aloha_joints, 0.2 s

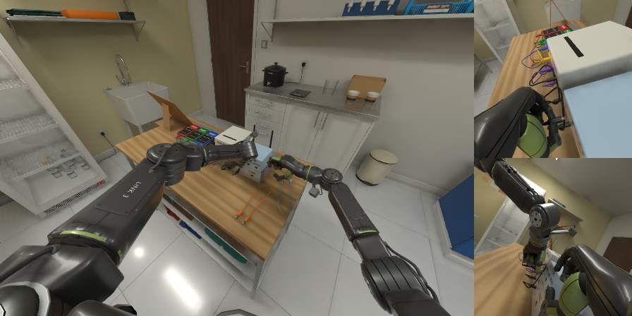R joints 48 11 -31 55 108 -55 -71, 618 17 156, 15 71 -69, 33 62 71, 17, tips 17 24 106, 17 70 108, 6 43 75, -10 41 66, -21 40 59. L joints 82 14 -104 55 52 -76 138, 684 184 90, 36 -14 -92, -21 -97 7, 0, tips 17 -36 106, 19 -54 108, 7 -45 63, -10 -42 56, -22 -42 51. Torso joints 468. Base. Head 16 39. Camera 108 23 628, 75 21 -63, 27 -96 0
[1.438, 0.252, -1.820, 0.957, 0.916, -1.328, 2.415, 0.00, 0.017, -0.036, 0.106, 0.019, -0.054, 0.108, 0.007, -0.045, 0.063, -0.010, -0.042, 0.056, -0.022, -0.042, 0.051, 0.831, 0.199, -0.544, 0.964, 1.887, -0.956, -1.246, 0.18, 0.017, 0.024, 0.106, 0.017, 0.070, 0.108, 0.006, 0.043, 0.075, -0.010, 0.041, 0.066, -0.021, 0.040, 0.059, 0.468, 0.000, 0.000, 0.000, 0.273, 0.681]

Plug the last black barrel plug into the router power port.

[1.437, 0.244, -1.817, 0.942, 0.918, -1.326, 2.408, 0.00, 0.021, -0.056, 0.093, 0.023, -0.034, 0.094, 0.007, -0.045, 0.063, -0.010, -0.043, 0.056, -0.021, -0.041, 0.052, 0.831, 0.199, -0.544, 0.964, 1.887, -0.956, -1.246, 0.18, 0.017, 0.024, 0.106, 0.017, 0.071, 0.108, 0.006, 0.043, 0.075, -0.010, 0.041, 0.066, -0.021, 0.039, 0.058, 0.468, 0.000, 0.000, 0.000, 0.273, 0.682]
